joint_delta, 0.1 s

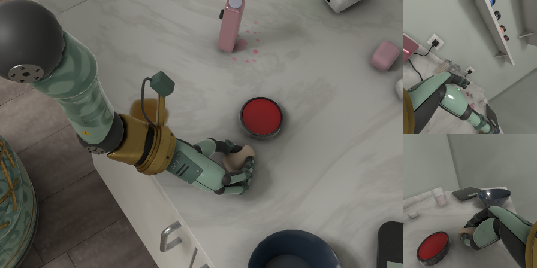R joints 90 5 -3 81 20 54 67, 531 -269 781, 78 25 -57, 30 -95 0, 9, tips 13 30 103, 17 50 104, 3 52 104. L joints 119 35 9 128 -59 73 75, 411 85 985, 27 -96 5, -96 -26 14, 81, tips 13 10 103, 18 -89 104, 3 -89 105. Torso joints 663. Camera 331 -531 1610, 18 34 -92, 96 -28 8

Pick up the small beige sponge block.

R541495502572498532507491t500505499i501496498m500498499 L500500500501500500500500
